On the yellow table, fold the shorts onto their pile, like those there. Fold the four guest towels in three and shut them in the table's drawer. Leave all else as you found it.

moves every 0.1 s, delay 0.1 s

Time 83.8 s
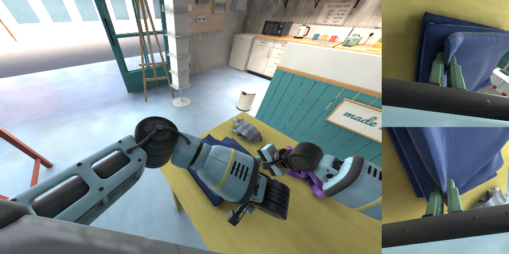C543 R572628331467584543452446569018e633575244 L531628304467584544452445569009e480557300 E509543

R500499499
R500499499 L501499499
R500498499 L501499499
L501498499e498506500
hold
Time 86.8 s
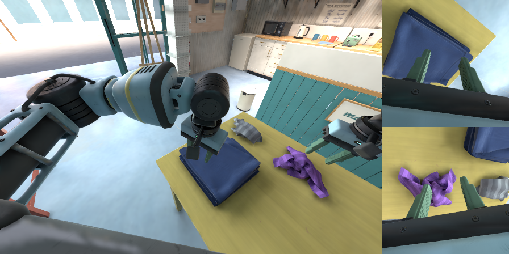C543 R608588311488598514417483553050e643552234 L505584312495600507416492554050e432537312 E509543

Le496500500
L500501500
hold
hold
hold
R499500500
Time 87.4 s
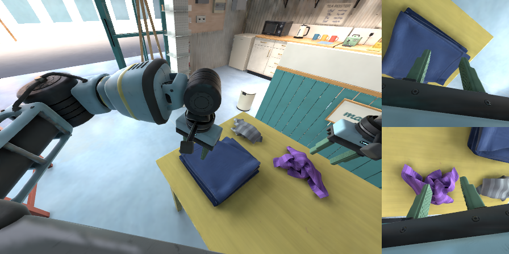C543 R609588311489598514417483553050e643552234 L504583312495600506416492553050e430536312 E509543

hold
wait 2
R504503497499497499487
R508507495499493498500
R513511492499489498500
R516514490498486497500
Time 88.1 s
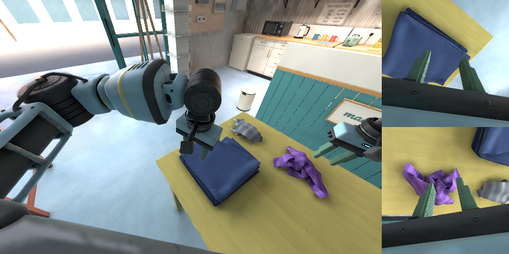C543 R612591309490599512412486544037e643552232 L504583312495600506416492553050e431536312 E509543

R517516490498484497500
R516518491498484497500
R515520491498485496500
R514521492498485496500
R514522492498485497500
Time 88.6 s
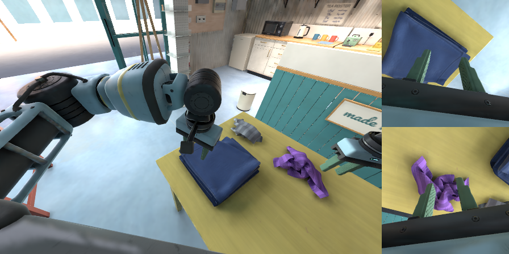C543 R620601304494600505402493517037e644553227 L504583312495600506416492553050e431536312 E509543

R514522493498484497500
R512523494498484496500e500501498
R510524495498485496500e500500498
R510524495499487497500
R510526496499489498500
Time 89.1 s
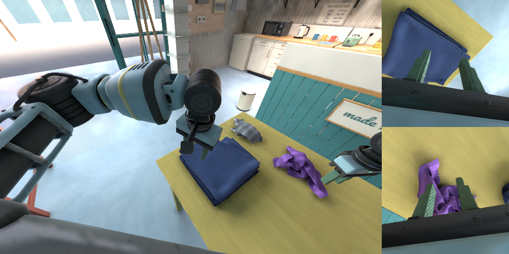C543 R627615301499600501401499488037e644555226 L504584312495600506416492553050e431536312 E509543

R509529497499493499500
R506529498500495500500
R505525498
R503518499500498500500
R502509499
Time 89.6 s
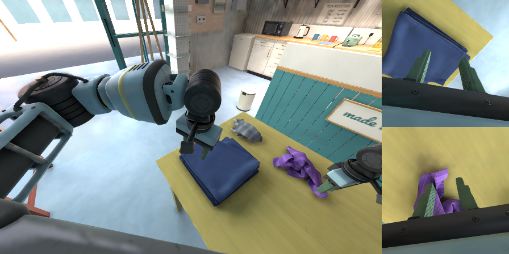C543 R631628300500600500402500479037e644558226 L504584312495600506416492553050e430536312 E509543

R501503500
R500500500
hold
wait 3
R501499500
hold
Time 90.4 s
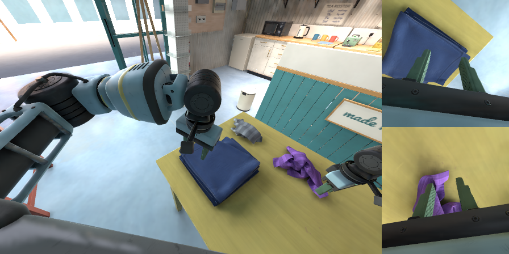C543 R631629300500600500402500478037e644558226 L504584312495600506416492553050e431536312 E509543

hold
hold
R500504500
R500508500
R500512500
R500515501
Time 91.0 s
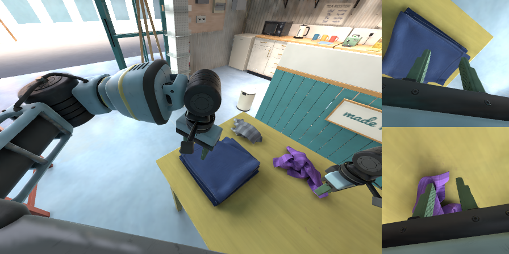C543 R631632300500600500402500478037e644559226 L504584312495600506416492553050e431536312 E509543

R500517501
R500516501
R500513501
R500510500
R500505500501500500500
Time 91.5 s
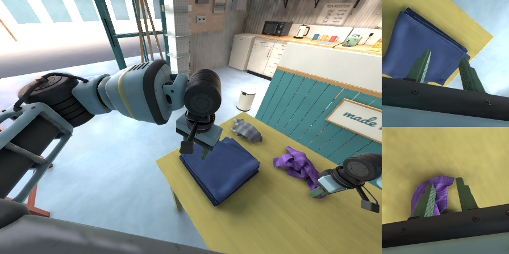C543 R631640300500600500402500478037e643562228 L504584312495600506416492553050e431536312 E509543

hold
R500500500
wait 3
R500501500
R500502500
R500503500
R500503500500500500491
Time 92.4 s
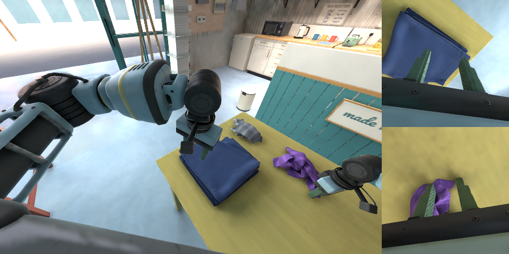C543 R631640300500600501402500478037e643562228 L504584312495600506416492553050e431536312 E509543

hold
hold
hold
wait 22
R499503499499500500500
hold
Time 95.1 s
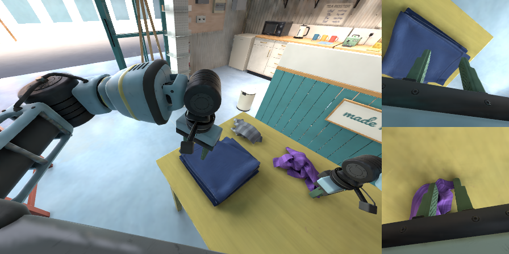C542 R631640300501600501402501479028e643562228 L504584312495600506416492553050e431536312 E509543

hold
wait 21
R500503499500500501490
hold
hold
R499503499499500500500
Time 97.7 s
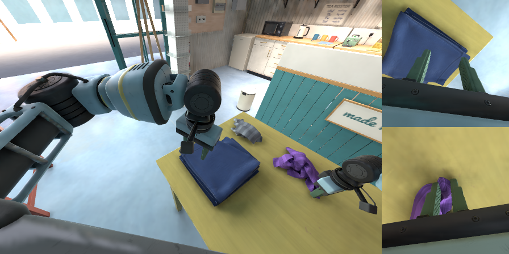C542 R631640300500600501402501479019e643562227 L504584312495600506416492553050e431536312 E509543

R499503499499500500491
hold
R499503500499500500497
hold
hold
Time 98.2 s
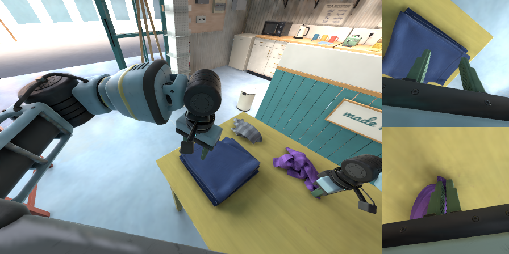C542 R631640300501600500402501479005e643562228 L504584312495600506416492553050e431536312 E509543

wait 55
R500500499 L496501501499503499490
R500496499500499501500 L492503501498507499500
R499492498500499501495 L486504501497511499500
R499489497 L482504501497513498500
R500490496 L480505502497514497500
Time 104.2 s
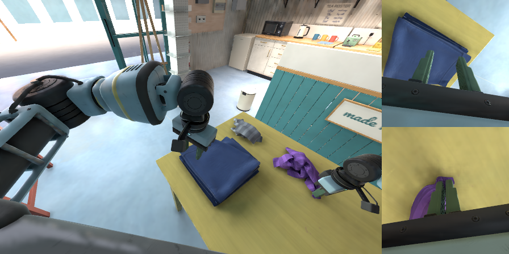C543 R631638299500600500402500478002e643561226 L499585313497600504423495564040e423539311 E509543

R501492495 L480505503497515498500
R500495493500499501500 L480505503498515499500
R501497490500498501500 L480505503499515500500
R501497486500497500500 L479505504500515501500
R501497484 L479505504500515501500
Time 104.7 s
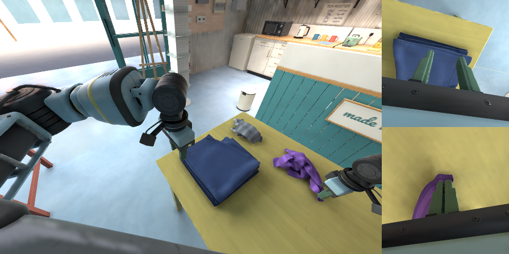C543 R631634295499600500403499476002e645558222 L488587314500600500444500583040e411543308 E509543

R502498481499498500500 L478505504500515500500
R502499478499497500500 L478505504500515500500
R502499475 L478505505500515500500
R503499471500498501500 L478505505500516500500
R503499469500497501500 L478505504500515500500
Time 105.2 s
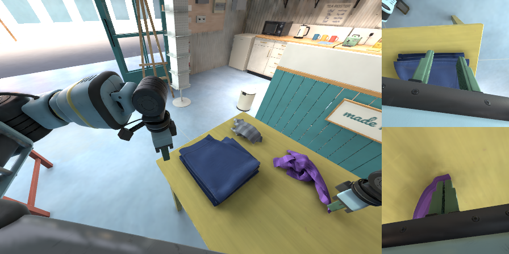C543 R632633283500600500404500472002e646551211 L476590316500600500471500596040e399545303 E509543

R504499467 L477505505500515501500
R504499465500498500500 L477505505500516501500
R504499464500497500500 L477505505500515500500
R503500469 L481505504500512500500
R502500477 L487504503500508500500e490498493
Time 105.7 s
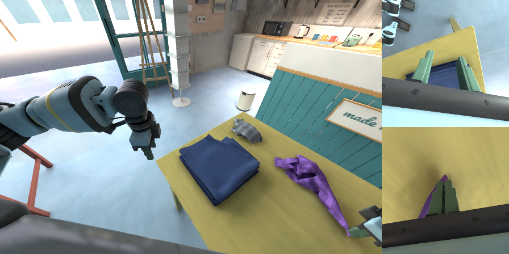C543 R635633265500600500406500467002e645539198 L463593319500600500499500600040e389547297 E509543

R501500488 L494502502500504500500
hold
hold
R501501500500499500500
hold
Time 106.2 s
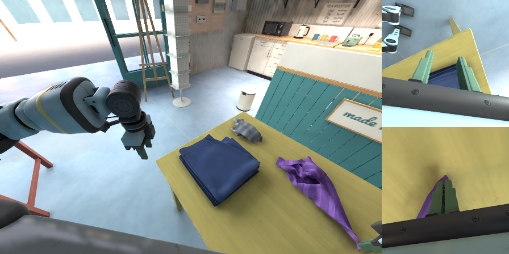C543 R635633260499600500406499466002e644537195 L461594319500600500504500600040e388546296 E509543

R500500500
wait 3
R500500501 B500499499
R499500502 B500499498
R499500503 L501500500 B500500497
R498500504500499500500 B500500496
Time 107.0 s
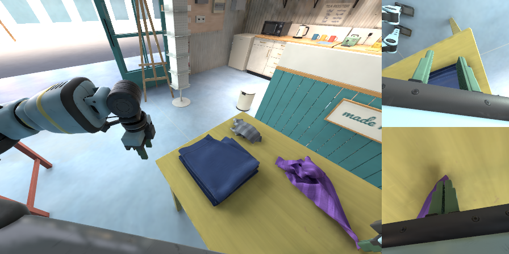C543 R635633261499600500406499466002e644538196 L461594319500600500504500600040e388546296 E509543

R496500505 B500499495
R496500506500499500500 B500498494
R496500507500498500500 B500498492
R496500508500498500500 B501499491
R494500509500498500500 B501499490
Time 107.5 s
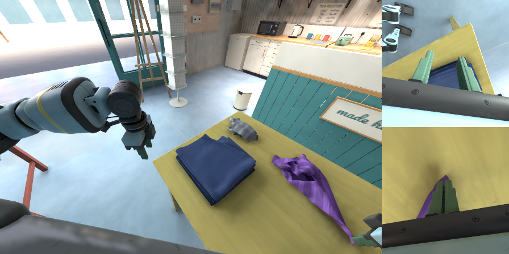C542 R632633265499600500407499463002e645540199 L461594319500600500504500600040e388546296 E509543

R493500510500498500500 B501498489
R493500511500498500500 B500497488
R493500511500497500500 B500497487
R492500512500497500500 B500498486
R491500513500497500500 B501498486
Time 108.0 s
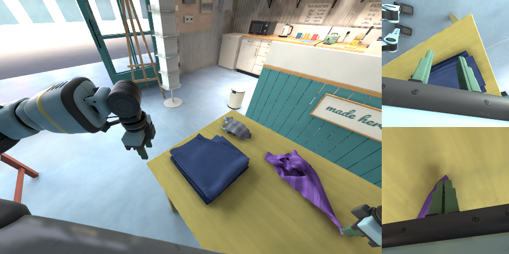C542 R628633271500600500409499459002e646545203 L461594319500600500504500600040e388546296 E509543

R489500515500497500500 B501497485
R489500515500497500500 B501497483
R490501515500496500500 B501497482
R488500515500496500500 B501496482
R486499516500496500500 B501496481
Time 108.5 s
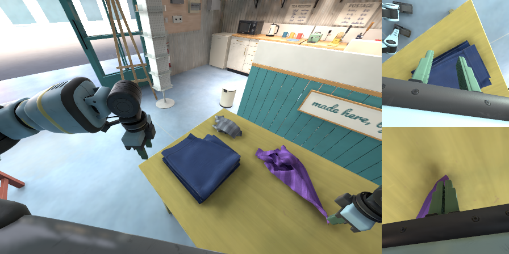C543 R622633279500600500412499453002e646551211 L461594319500600500504500600040e388546296 E509543

R486500516500496500500 B500496480
R486501517500496500500 B500496479
R485500517501496500500 B501496479
R485500517501496500500e497509519 B501497478
R484500517500496500500 B501496478
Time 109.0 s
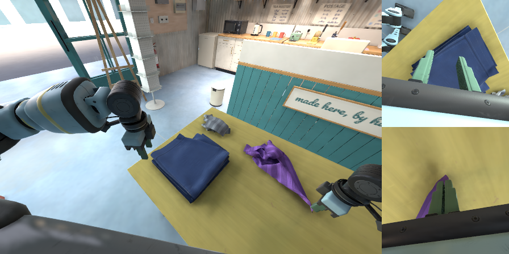C543 R614633288499600500416500446002e645558220 L461593319500600500504500600040e388546296 E509543

R483499518500496500500 B501496477
R483500517500495500500 B501496477
R482500517500495500500 B501496477
R480500517500495500500 B501495476
R480500517500495500500 B501495476
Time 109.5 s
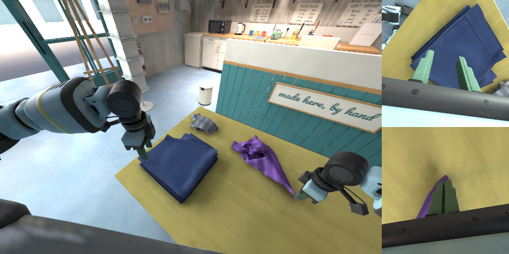C543 R604633297499600500421499439002e641564232 L461593319500600500504500600040e388546296 E509543

R481500517500495500500 B501496476
R480500517500496500500 B501496475
R479500516500496500500 B501495475
R479500516500495500500 B501495476
R479500516500495500500 B501495476
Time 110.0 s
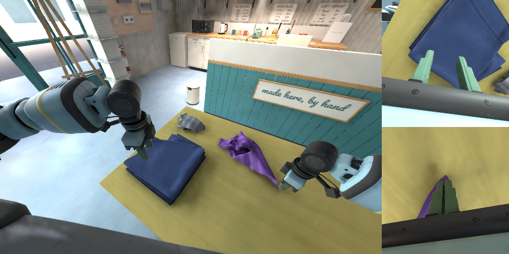C543 R593633307499600500427499432002e636570243 L461593319500600500504500600040e388546296 E509543

R479500515500495500500 B501496475
R478500514501495500500 B501496475
R478500514501495500500e488503520 B501496476
R478500513500495500500e487502520 B501495477
R479500513500495500500 B501495476
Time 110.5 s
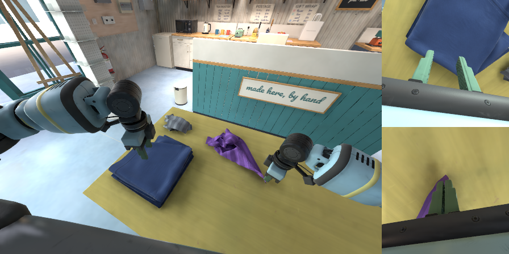C543 R580633314499600500434499425002e629572255 L461593319500600500504500600040e388546296 E509543

R479500512500496500500 B501496477
R478500511500496500500 B501496477
R478499511500495500500 B501496478
R480500511500496500500 B501496478
R480500510500496500500 B501496479
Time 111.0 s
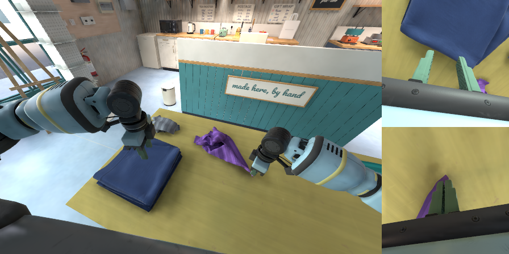C543 R569633321499600499440499420002e620575264 L461593319500600500504500600040e388546296 E509543

R480500509500496500500 B501496479
R480500509500496500500 B500496480
R481500508500496500500 B500497481
R482500507501496500500 B501497482
R482500507501497500500 B501497482
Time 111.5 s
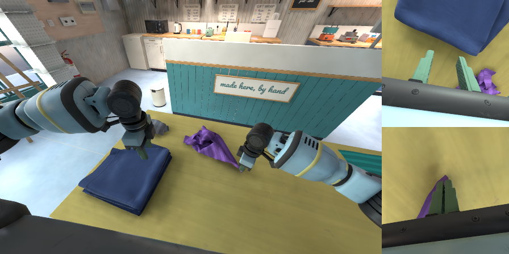C542 R558633326500600500446500416002e612576271 L461593319500600500504500600040e388546296 E509543

R483500507500497500500 B501497483
R485499506500497500500 B501497484
R485499505500497500500 B501497485
R486500505500497500500 B500497486
R487501504500497500500 B500497487
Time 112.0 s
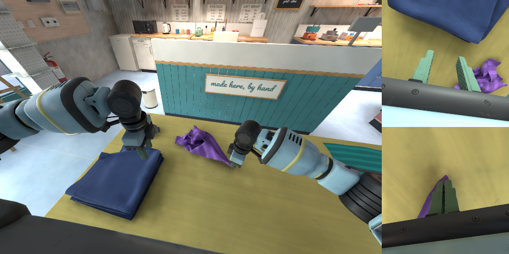C543 R549633329500600500451499413002e605577276 L461593319500600500504500600040e388546296 E509543

R488500503500498500500 B500498488
R489500503500498500500e492497507 B501498489
R489500503500498500500 B501498490
R491500503500498500500 B500499491
R493500502 B500499492
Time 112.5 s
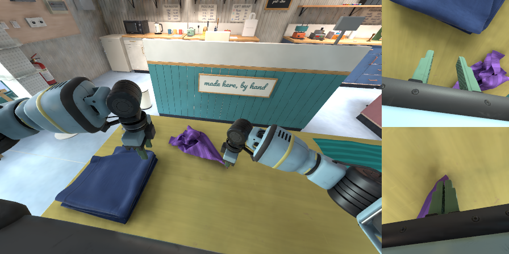C543 R543633330499600499455499411002e600576279 L461593319500600500504500600040e388546296 E509543

R493499502500499500500 B500499493
R494500502500499500500 B500499495
R496500501 B500499496
R497500500 B501499497
hold
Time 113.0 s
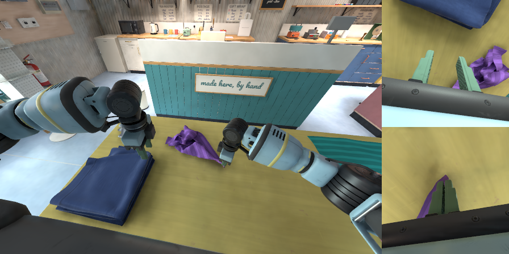C542 R540632331500600500456499410002e598576280 L461593319500600500504500600040e388546296 E509543

R499500501500499500500
hold
R500500500
hold
hold
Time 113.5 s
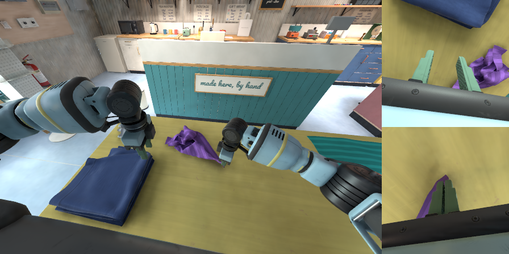C543 R540632331500600500457499410002e598576280 L461593319500600500504500600040e388546296 E509543

hold
L504502506500502500490
L509505514500505500500
L513509521500508500500
L516512526500509500500
L517514527500510500500
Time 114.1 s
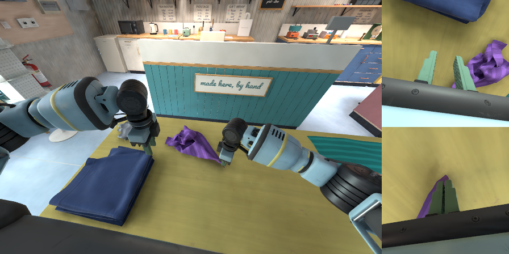C543 R540632331500600500457499410002e598576280 L465596326500600500513500599030e395548300 E509543

L516515526500511500500
L515516524500511500500
L515518523501510500500
L514519521501510500500
L513520520500511500500
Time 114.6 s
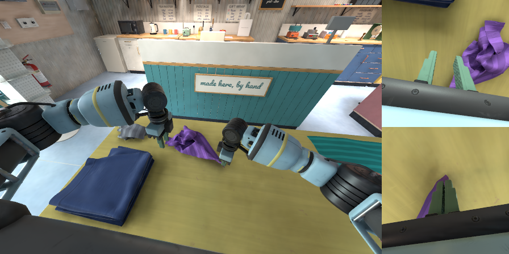C543 R540632331500600500457499410002e598576280 L474605340500600500533500595030e407553306 E509543

L512520519500511500500e519505506
L512521518501510500500
L512522517501508500500
L511525515500507500500
L509527513500506500500
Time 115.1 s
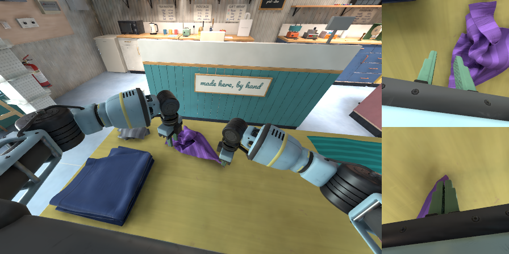C543 R540633331500600499457499410002e598576280 L480617350499600499549501587030e418558309 E509543

L508527512501506499500
L506523509501504499500
L505517506500503500500
L503509503
L501502501
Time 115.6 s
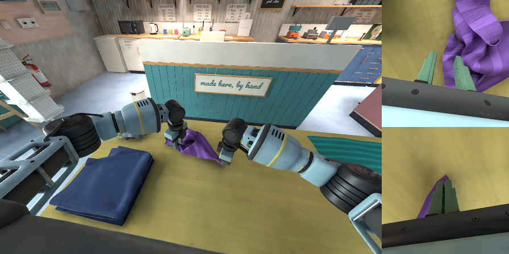C543 R540633331500600500457499410002e598576280 L484630355500600499557501582030e424563309 E509543

hold
hold
hold
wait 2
L499500500
hold
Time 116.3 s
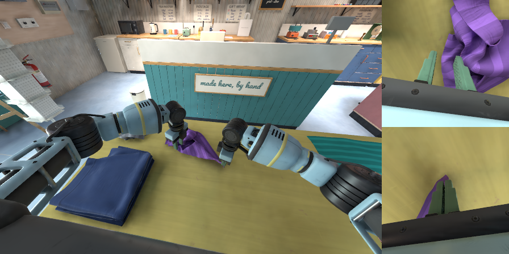C543 R540633331500600500457499410002e598576280 L483630356500600500557500582030e424563309 E509543

hold
hold
L500503500
L500507500
L500512501
L500514502
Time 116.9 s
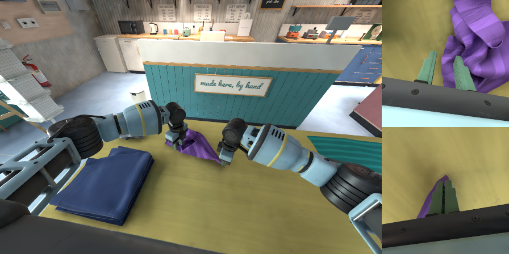C543 R540633331500600500457499410002e598576280 L483633356500600499557501582030e424564309 E509543

L500515502501499500500
L501515502
L500513501
L500508501
L500504501e500498501
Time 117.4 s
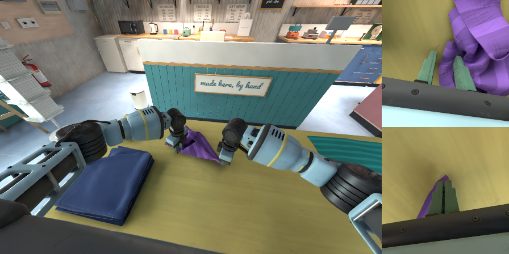C543 R540633331500600500457499410002e598576280 L483639357500600500556500583030e426568308 E509543

hold
hold
L500500500
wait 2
L500501500
L500502500500500499492
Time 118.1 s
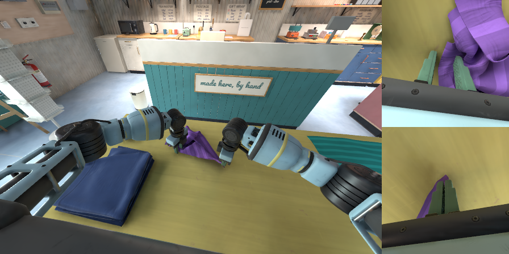C543 R540632331500600500457499410002e598576280 L483640357500600500556500583030e426567308 E509543

L500502500
hold
hold
L499503499500500501492
hold
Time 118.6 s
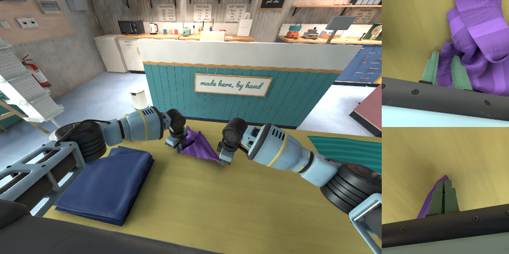C543 R540632331500600500457499410002e598576280 L483640357500600501556499583015e426567308 E509543

hold
L500502499499500500500
L500503499499500500492
L499503499499500500492
L499503500
hold
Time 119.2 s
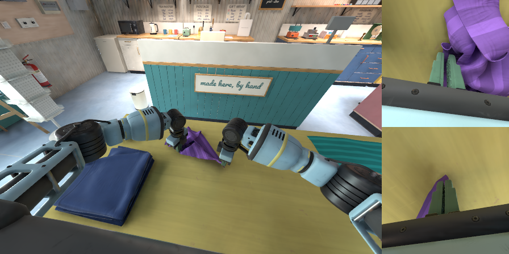C542 R540632331500600500457499410002e598576280 L483640357500600501556499583007e426567308 E509543

hold
hold
hold
hold
L499502500
hold
L499503500
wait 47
R502494503500498500500 L499495498500498500500
R504488506500496500500 L499486497500496501500
